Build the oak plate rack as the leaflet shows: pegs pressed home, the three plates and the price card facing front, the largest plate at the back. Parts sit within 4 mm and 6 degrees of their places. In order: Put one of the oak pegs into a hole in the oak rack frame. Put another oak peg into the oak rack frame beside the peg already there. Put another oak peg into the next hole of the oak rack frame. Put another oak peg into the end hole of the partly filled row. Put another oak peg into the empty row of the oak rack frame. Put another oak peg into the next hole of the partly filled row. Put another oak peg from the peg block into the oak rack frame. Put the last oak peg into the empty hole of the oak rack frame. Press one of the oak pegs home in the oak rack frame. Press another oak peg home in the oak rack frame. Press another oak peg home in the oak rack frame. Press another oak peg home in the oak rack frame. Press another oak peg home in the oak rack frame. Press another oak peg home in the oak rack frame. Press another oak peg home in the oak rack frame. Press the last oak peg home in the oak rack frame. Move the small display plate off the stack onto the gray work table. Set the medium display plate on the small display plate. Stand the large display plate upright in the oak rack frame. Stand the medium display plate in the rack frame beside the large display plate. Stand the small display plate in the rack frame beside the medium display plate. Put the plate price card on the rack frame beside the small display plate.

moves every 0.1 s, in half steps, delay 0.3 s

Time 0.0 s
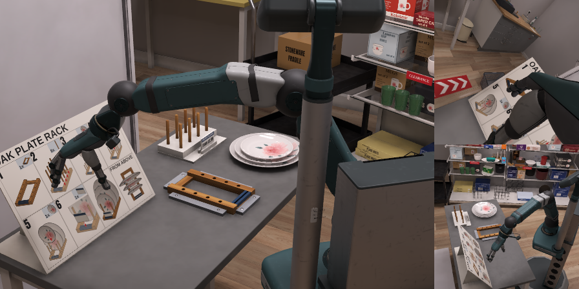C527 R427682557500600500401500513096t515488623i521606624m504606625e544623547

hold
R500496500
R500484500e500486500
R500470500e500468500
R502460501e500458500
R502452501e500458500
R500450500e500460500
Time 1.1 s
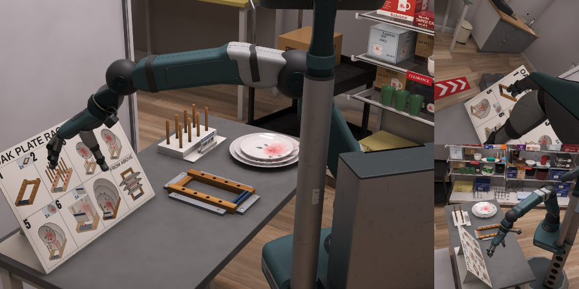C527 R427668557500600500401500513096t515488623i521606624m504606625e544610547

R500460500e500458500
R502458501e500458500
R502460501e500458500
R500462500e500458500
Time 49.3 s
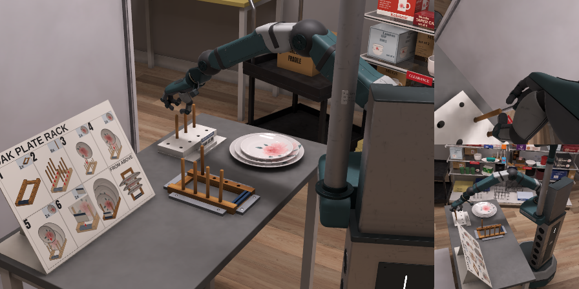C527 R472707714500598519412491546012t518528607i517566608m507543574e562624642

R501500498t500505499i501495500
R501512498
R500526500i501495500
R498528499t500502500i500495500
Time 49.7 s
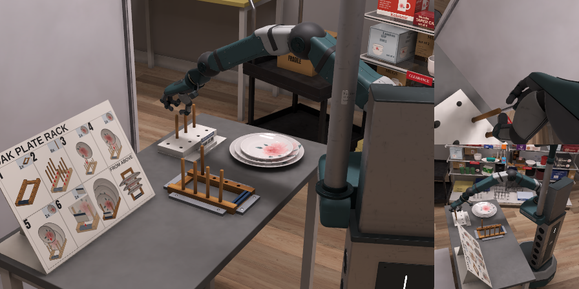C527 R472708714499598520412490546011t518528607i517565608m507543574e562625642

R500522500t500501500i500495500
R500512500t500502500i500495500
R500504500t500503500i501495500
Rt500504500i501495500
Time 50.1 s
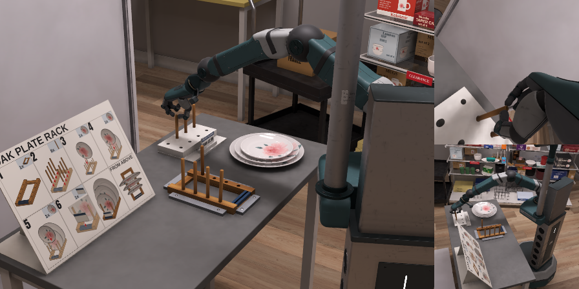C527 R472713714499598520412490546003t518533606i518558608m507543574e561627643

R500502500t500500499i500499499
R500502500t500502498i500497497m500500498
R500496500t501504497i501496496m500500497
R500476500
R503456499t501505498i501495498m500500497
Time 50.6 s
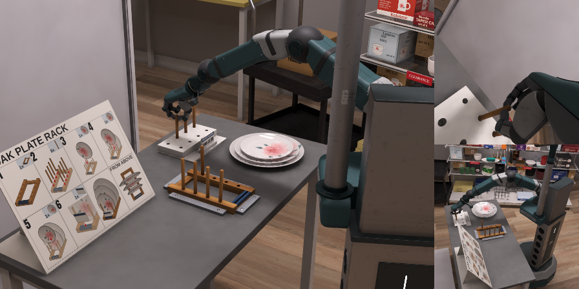C527 R471714714499598520412490546000t517534606i519555608m507543574e561627643

R506442494m500500497
R511438483m500500497
R530456450500496500500m500500497
R551480416500494500500
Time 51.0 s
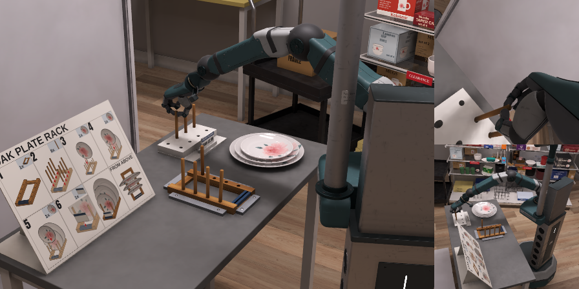C527 R472707714499598520412490546000t518535605i519555607m507543571e563623641

R563492398500494500500m500500497
R566498393498492499500
R563502390498492499500m500500497
R561502389498490499500
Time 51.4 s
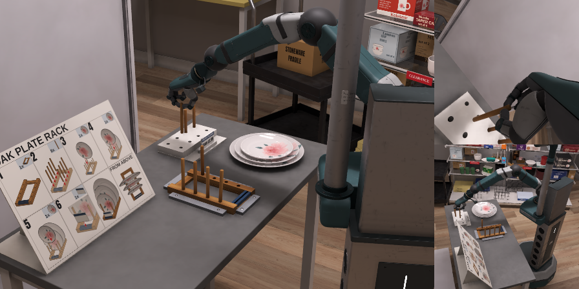C527 R480700701498598521411489544000t518535606i519555608m507543567e571607632

R559500388499488497500
R555500388498488499500m500501498
R543502392498486499500
R529504402498486499500
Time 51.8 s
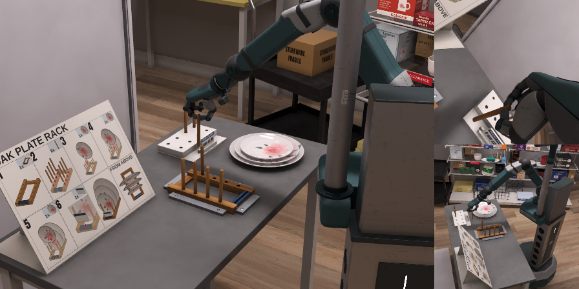C527 R494700677497598521408489537000t518535606i519555608m507543564e582594619

R511512428498488499500
R501520455498492499500
R497516479
R498506492
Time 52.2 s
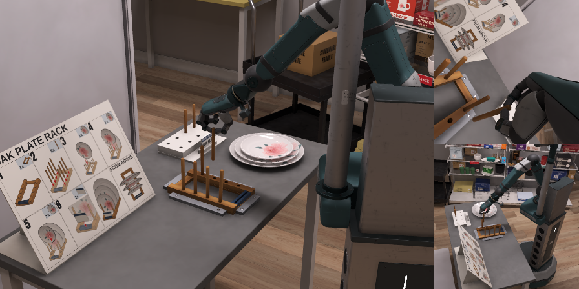C527 R502700656495598520405489528000t518535606i519555608m507544563e589589611

hold
hold
hold
hold
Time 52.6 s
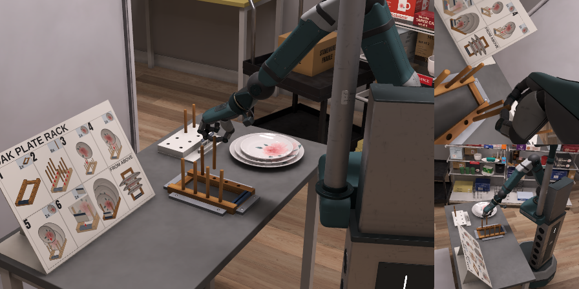C527 R502703652495598519404490526000t518535606i519555608m507544563e588589611

R500518500
R501534503
R501534503
R500524500
R501518498
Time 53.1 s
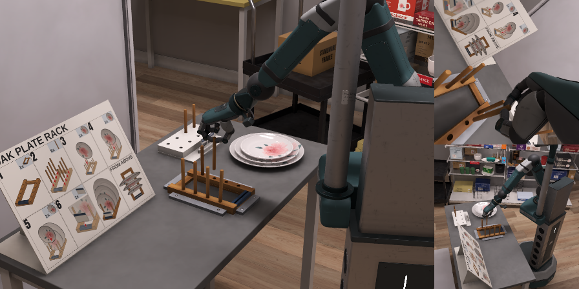C527 R502705652495598519404490526000t518535606i519555608m507544563e585591612

R500514500
R500516500
R500516500
hold
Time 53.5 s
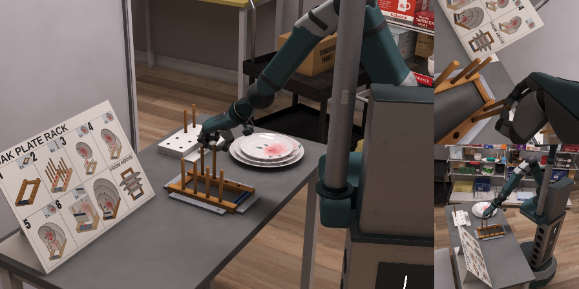C527 R502711652495598519404490526000t518535606i519555608m507544563e582593613

R502506501
hold
hold
R501502498t500503499m500501500
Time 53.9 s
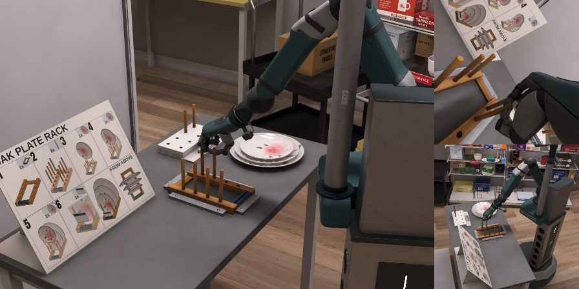C527 R502713652495598519404490526000t518535605i519555608m507544563e581593614

Rt500501499i500498499m500501500
R503500499t500499500i500501500m500499500
R503496499t500497500i500503500m500499500
R502486501t500494500i500505500
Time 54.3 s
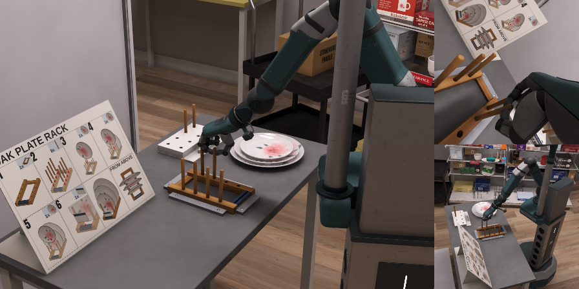C527 R502713652495598519404490526000t518535606i519555608m507545563e581593614

R500474500t500491500i499511499m500499505
R499460502t500495501i499509500m500500507
R497452512500502500500t500499501i499505500m499501508
R483464551500508500500m499500506
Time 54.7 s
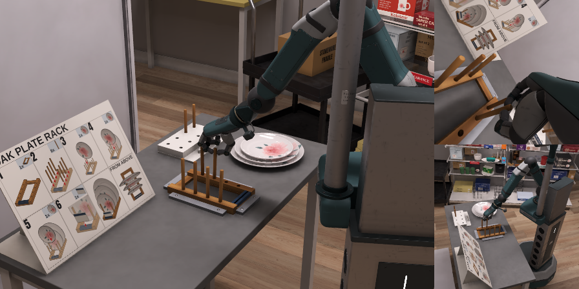C527 R503711652495598519404490526006t518531606i519559608m507544563e583592613

R470484593500514500500m500500505
R459498619500518500500
R459500631500518500500m500500502
R458502636500516500500
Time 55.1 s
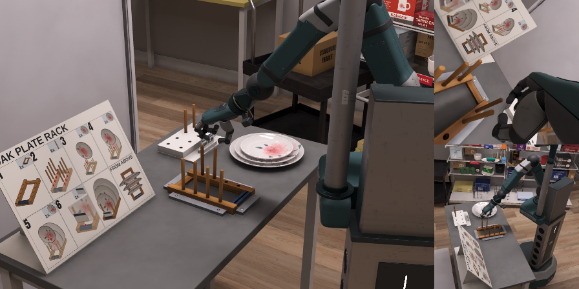C527 R500703659496598520405490530012t518528607i518566608m506544572e584592615

R458504636500514500500
R458504636502514501500
R461502635502512501500
R463504629502512501500
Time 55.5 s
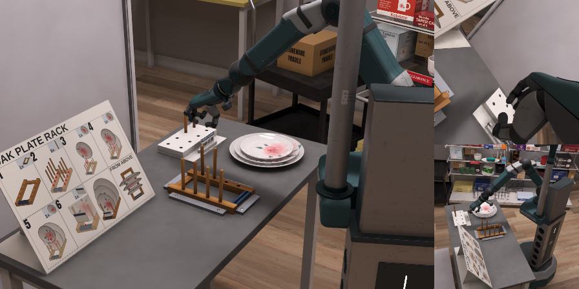C527 R490703687499598519410491542011t518528607i518566608m506543574e575603628

R464506616502510501500
R475516584502506501500
R486524553502504501500
R493518524
